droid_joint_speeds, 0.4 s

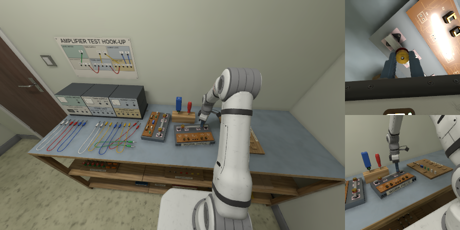R joints 2 37 101 0 42 113, 608 -18 74, 0 0 -100, -91 42 0, 23. Torso joints 531. Base. Camera 7 157 717, 73 6 -68, 9 -100 0

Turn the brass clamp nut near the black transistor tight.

[0.00, 0.00, 0.00, 0.00, 0.00, 0.00, 0.65, 0.000, 0.000, 0.000, 0.000]
